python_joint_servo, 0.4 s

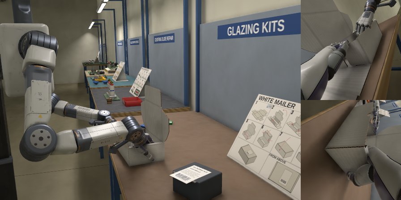R joints -16 32 3 107 64 -51 -95, 443 -298 22, 56 -12 -82, 23 97 1, 6, tips 12 41 123, 20 60 124, 4 63 124, -12 62 121, -27 64 109. L joints 16 24 -47 82 106 -36 -78, 448 -32 7, 6 -59 -81, -32 75 -57, 26, tips 47 -106 74, 26 -142 99, 4 -153 102, -19 -144 98, -40 -123 86. Torso joints 846. Base. Camera -102 -1285 480, 48 86 -18, 87 -49 -3
right.servo_j([-0.287, 0.553, 0.059, 1.871, 1.126, -0.887, -1.649])
right.gripper.move(0.006)
right.move_thumb(0.012, 0.041, 0.123)
right.move_index(0.020, 0.060, 0.124)
right.move_middle(0.004, 0.063, 0.124)
right.move_ring(-0.012, 0.062, 0.121)
right.move_little(-0.027, 0.064, 0.109)
left.servo_j([0.288, 0.414, -0.822, 1.425, 1.853, -0.632, -1.366])
left.gripper.move(0.026)
left.move_thumb(0.047, -0.106, 0.074)
left.move_index(0.026, -0.142, 0.099)
left.move_middle(0.004, -0.153, 0.102)
left.move_ring(-0.019, -0.144, 0.098)
left.move_little(-0.040, -0.123, 0.086)
torso.move(0.846)
base.move(0.000, 0.000, 0.000)

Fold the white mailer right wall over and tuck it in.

right.servo_j([-0.279, 0.529, 0.048, 1.805, 1.172, -0.860, -1.759])
right.gripper.move(0.000)
right.move_thumb(0.016, 0.048, 0.121)
right.move_index(0.021, 0.062, 0.124)
right.move_middle(0.004, 0.065, 0.124)
right.move_little(-0.028, 0.064, 0.109)
left.servo_j([0.307, 0.407, -0.845, 1.398, 1.833, -0.635, -1.336])
left.gripper.move(0.029)
left.move_thumb(0.051, -0.103, 0.077)
left.move_index(0.027, -0.143, 0.097)
left.move_ring(-0.018, -0.134, 0.108)
left.move_little(-0.040, -0.122, 0.086)
torso.move(0.844)
